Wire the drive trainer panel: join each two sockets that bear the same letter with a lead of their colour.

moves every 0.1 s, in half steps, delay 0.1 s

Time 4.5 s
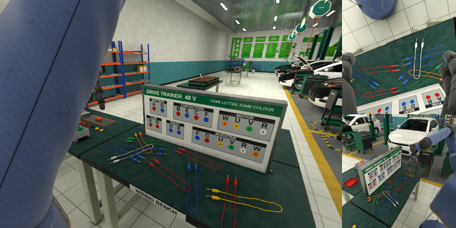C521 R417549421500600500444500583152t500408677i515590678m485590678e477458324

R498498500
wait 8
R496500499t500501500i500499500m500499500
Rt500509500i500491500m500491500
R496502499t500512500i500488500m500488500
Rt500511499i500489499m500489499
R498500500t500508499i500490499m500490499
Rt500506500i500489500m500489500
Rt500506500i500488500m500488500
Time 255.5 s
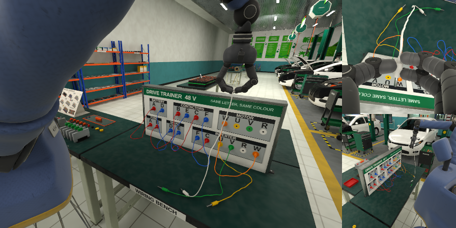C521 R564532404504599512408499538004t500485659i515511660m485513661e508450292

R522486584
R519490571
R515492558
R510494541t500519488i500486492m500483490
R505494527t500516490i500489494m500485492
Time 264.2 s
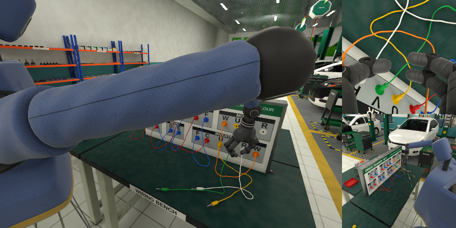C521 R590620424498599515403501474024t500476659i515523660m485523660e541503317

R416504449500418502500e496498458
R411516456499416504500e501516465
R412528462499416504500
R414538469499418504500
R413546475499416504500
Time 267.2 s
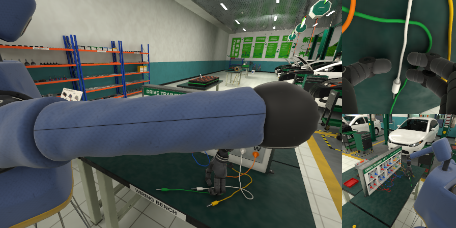C521 R555661406482598497517500401024t500476659i515522659m485523660e546525315

R467500490
R463498489i500501501
R465498493e499500494
R465498499i500502502
R471498502
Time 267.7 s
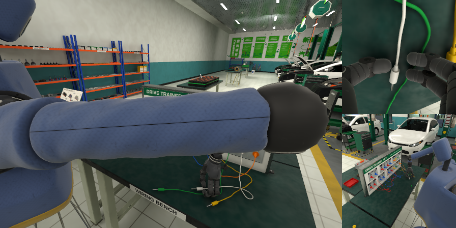C521 R546661403482598497517500401024t500476659i515522659m485523660e545524311

R477498502
R485500501
Ri500502502
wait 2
R496500499
R494500499500498500500
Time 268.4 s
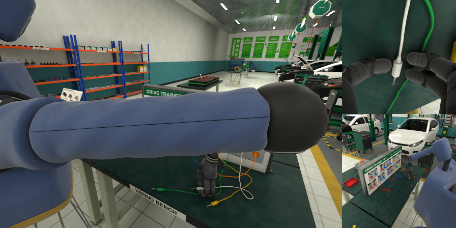C521 R543661404482598497517500401024t500476659i515522659m485523660e545524311

hold
R494500501t500504500i500498502m500496501
Rt500505500i500496501m500495500
R496504501t500505500i500496501m500495500
R498506500t500504500i500495501m500495500
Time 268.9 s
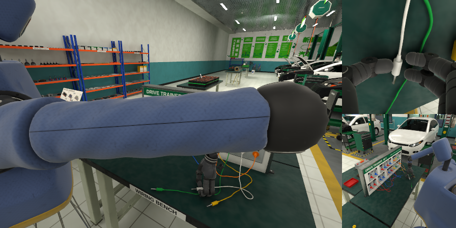C521 R542661403482598496518500402017t500480659i515519659m485519660e545524311

R498508502t500503500i500496501m500495500
R498508502t500503500i500496502m500495500
Rt500498500i500497502m500499500
Rt500499500i500502502m500499500
Rt500507496i500497499m500493497
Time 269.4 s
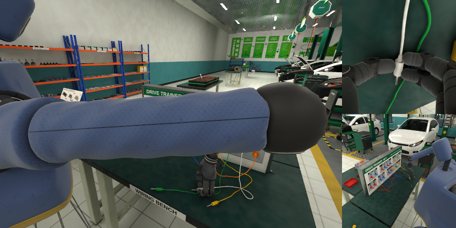C521 R542661403483598496518499402010t500482659i515514658m485515660e545525311

Rt500515491i500491496m500488493
Rt500519488i500486494m500484491
hold
hold
R500498502t500517489m500484492
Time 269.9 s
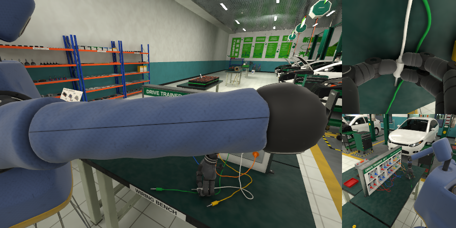C521 R542662403483598496518499402005t500485657i515513657m485513659e545525311

R500488500500500500500
R502478500i500486494
R506468501t500517490i500488495m500485492
R510456502500506500500t500514492i500490496m500487494
R514446503500512500500
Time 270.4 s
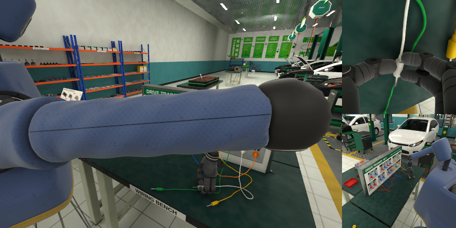C521 R544655403483598497516499401005t500485658i515513659m485513660e545522309

R523434507500524500500e494474487
R535424509500542500500
R544418513498558500500i500489495
R554418517498570498500t500516490i500488494m500485492
R565426521498576498500t500518488i500486493m500483491
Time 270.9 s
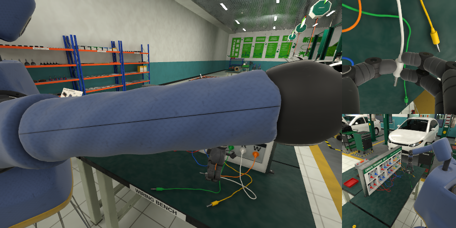C521 R553638406483599503479499402005t500485658i515512659m485513660e543516304

R573436525498578498500t500520487i500485492m500482490e497490493
R582448526498578498500
R588456528498578498500
R591462524498578498500
R591464522499578496500
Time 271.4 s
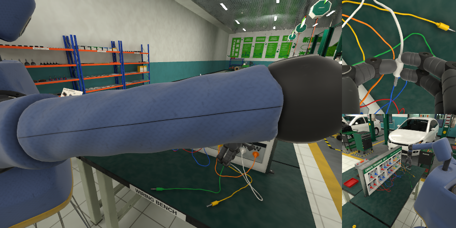C521 R576623413490599512419498442005t500485659i515512659m485513660e543514303

R590460520497580495500e503496535
R586454517496578497500e497468544
R584446519498578498500e498468551
R584440519498576498500e497474555
R580442520496564497500e494468570
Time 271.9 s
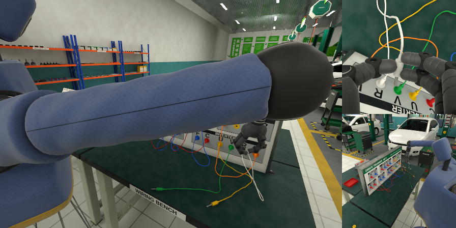C521 R601611418500599514401498512005t500485659i515512659m485513660e543510312

R577440523496546497500e492470580
R564448527498526498500e495486578
R550462528498512498500e496498575
R534476525e495502564
R518486520
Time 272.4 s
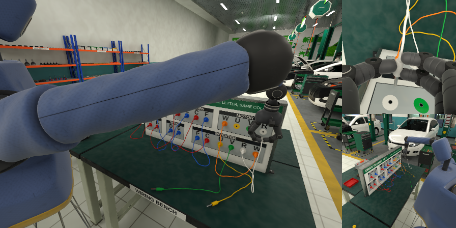C521 R619599424504599512409499542005t500485659i515512659m485513660e541503331

R506494513t500516490i500488494m500485492
R499496506t500514491i500490495m500486493
R498496500500500498500
hold
hold
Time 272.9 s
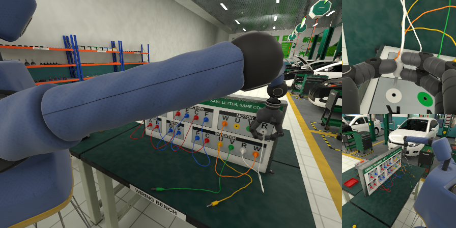C521 R621598426505599512409500542005t500485659i515512659m485513661e541503336

R498494510
R502492519498500500500
R507492526
R509492526498500500500
R508496522
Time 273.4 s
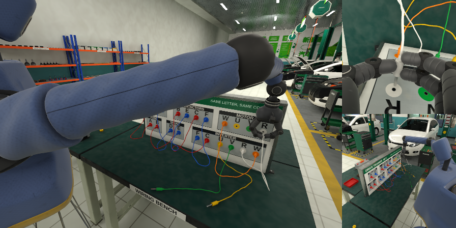C521 R623597431505599511409500542005t500485659i515512659m485513661e540503342

R507500518
R507500516
R508496520
R510496522t500516490i500489494
R509496524
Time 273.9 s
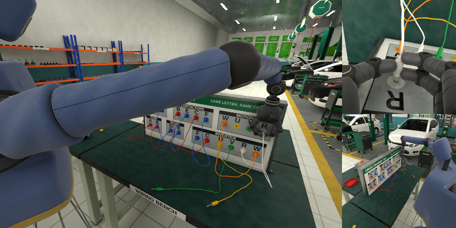C521 R626598436505599511409500542005t500485659i515512659m485513661e539505352

R509496524t500517489i500487493m500484491
R511494525t500519487i500485492m500482490
R510494522t500520486i500484491m500481489
R506494520
R507494518
